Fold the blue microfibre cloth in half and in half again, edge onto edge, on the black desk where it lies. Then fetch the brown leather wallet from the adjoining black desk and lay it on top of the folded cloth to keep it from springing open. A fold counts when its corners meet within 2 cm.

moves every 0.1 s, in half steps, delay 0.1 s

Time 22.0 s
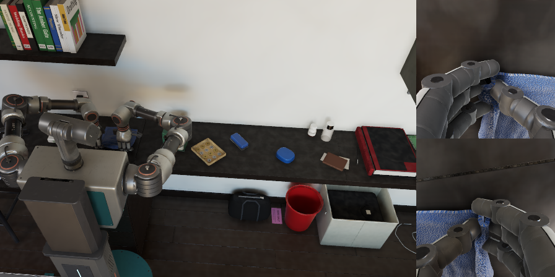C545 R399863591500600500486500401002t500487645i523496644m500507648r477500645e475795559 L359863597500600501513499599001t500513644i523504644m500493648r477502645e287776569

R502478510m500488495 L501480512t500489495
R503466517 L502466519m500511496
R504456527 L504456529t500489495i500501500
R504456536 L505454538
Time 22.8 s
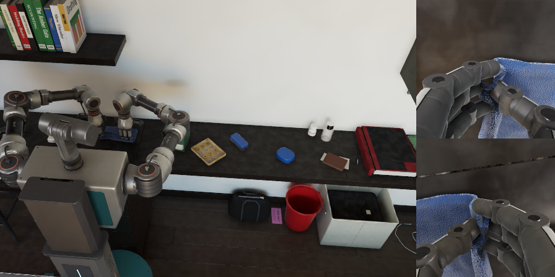C545 R400851604500600499486499401002t500487645i523496644m500507648r477500645e471789561 L361851609500600500514500599001t500512644i523504644m500493648r477502645e291772570

R504510527 L504510529
R503506517 L503506517
L501502507
hold
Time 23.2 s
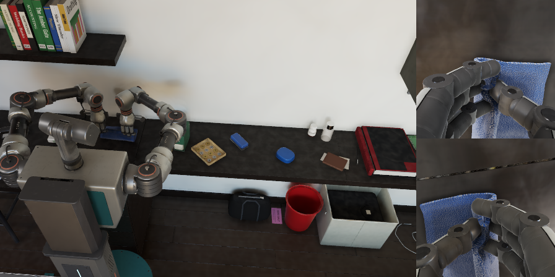C545 R402853611500600499486499401002t500487645i523496644m500507648r477500645e468790562 L362853616500600499514501599001t500512644i523505644m500493648r477502645e296774572

R500500500
hold
L499500502
R499502506 L499502506
R498506513 L498506513
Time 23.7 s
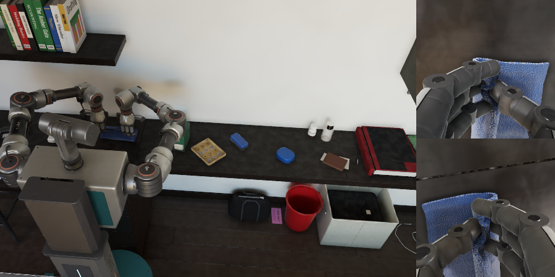C545 R402853611500600500486500401002t500487645i523496644m500507648r477500645e468790562 L362853617500600500514500599001t500512644i523505644m500493648r477502645e296774572

R497516523 L496516521501498498500
R498522530 L496524527
R498526526r500498499 L497526523
R499526520 L500524518
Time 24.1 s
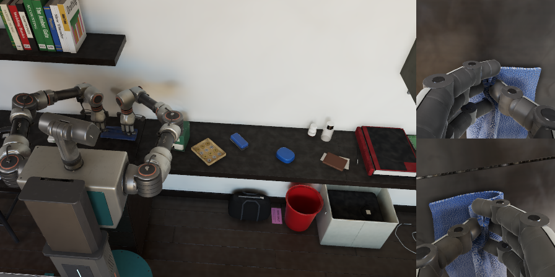C545 R401856616500600499486499401002t500487645i523496644m500507648r477500645e463792562 L361857621500600500514500599001t500512644i523505644m500493648r477502645e298778572

R501520512 L500520509
R502512505 L500512504
Rt500507496i500505501m500494496r500503500 Lt500494497i500494501m500506497r500497500
R500502500t500498499i500516503m500505498r500513502 L500502500t500503500i500484503m500495499r500486502
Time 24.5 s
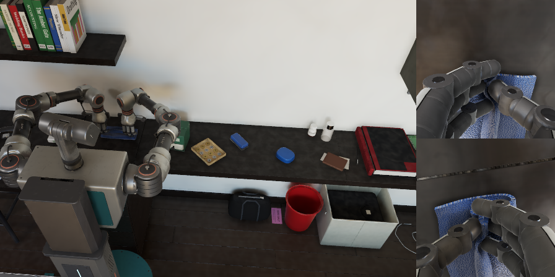C545 R401860618500600500486500401002t500487645i523496644m500507648r477500645e462793562 L361860623500600500514500599001t500512644i523505644m500493648r477502645e299780573

Rt500492500i500521503m500512499r500518502 Lt500509500i500480502m500488498r500483501
Rt500490501i500518502m500512499r500517502 Lt500511501i500482502m500487499r500481502
Rt500490501i500512501m500510500 Lt500510501i500487501r500487501
Rt500495501m500505500 Lt500505501m500495500
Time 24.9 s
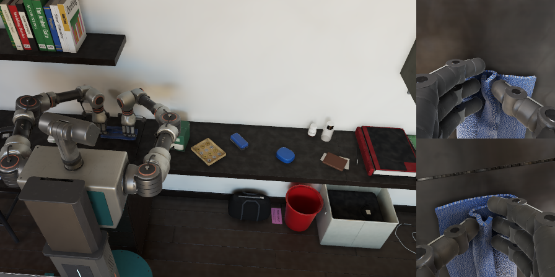C545 R401860618500600500486500401016t500482644i523514647m500516647r477515646e462793562 L361860623500600500514500599015t500517644i523488646m500484646r477488646e299780573

Rt500498500m500501500r500502500 Lm500499500
hold
hold
Lt500499500
R500496500t500497500i500504500m500503500r500503500 L500496500t500502500i500497500m500497500r500497500
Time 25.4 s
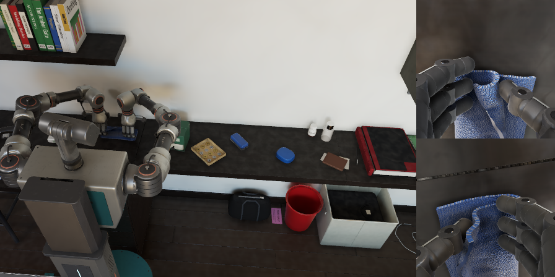C545 R401860618500600500486500401024t500478645i523519647m500520647r477520647e462793562 L361860623500600500514500599024t500522645i523480647m500480647r477480647e299780573

R500488500 L499488502
R502472501t500498500 L501474503
R501454503 L502456501
R507432495t500495500i500505500m500505500r500505500 L512444499500492500500
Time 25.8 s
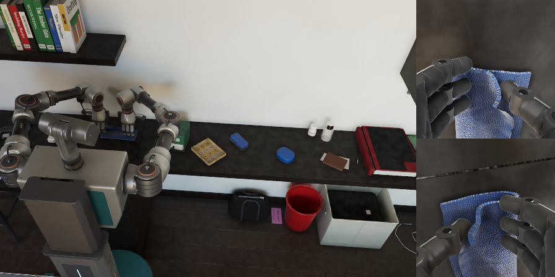C545 R401856619500600500486500401029t500476645i523523647m500523647r477522647e462792563 L362856624500600500514500599029t500524645i523478647m500477647r477478647e299779573

R519414480500502500500t500490500i500510500m500510500r500511500 L525440495500478500500
R532404462500506500500t500485500i500515500m500515500r500515500 L544444488500458500500
R546400445500508500500t500482500i500517500m500518500r500518500 L560456483497438501500e543466504
R569412434498510499500t500480500i500519500m500519500r500519500 L569470479497428501500e549476504
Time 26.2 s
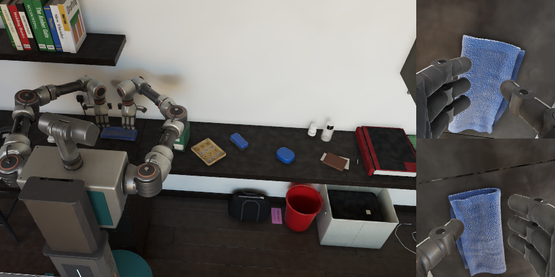C545 R408834611500600501483501402055t500464645i523536647m500536647r477536647e474780561 L370843621500600500483500598029t500524645i523477647m500477647r477477647e304770573

R591434434498512499500t500479500i500519500m500519500r500519500 L574478477500424500500e555482505
R608460440497512501500t500479500i500519500m500519500r500519500 L573488479500422500500
R621484446497512501500t500482500i500519499m500518499r500519499 L568494480500422500500
R628494450498514499500t500486499i500513499m500513499 L563500482500422500500
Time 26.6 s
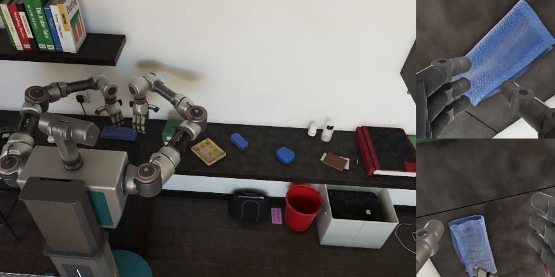C545 R430824598500600501474501403100t500441646i523559648m500559647r477559647e498776550 L386840617500600500431500572029t500524645i523477647m500477647r477477647e316767574

R628498450498514499500t500490499 L560504483500424500500
R619498454498512499500m500503500 L555504485500430500500
R605500461496510498500t500497500 L547504486500440500500
R580500470498508499500 L536504491501456498500
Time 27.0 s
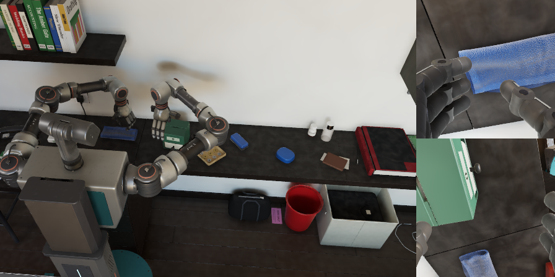C545 R453823589500600501466501406115t500433645i523566647m500566646r477566646e514777537 L397840613500600500405500533029t500524645i523477647m500477647r477477647e325767574

R550500480498506499500 L523502494501472498500
R525498490498504499500 L511500496500484500500
R508500497
R503500499
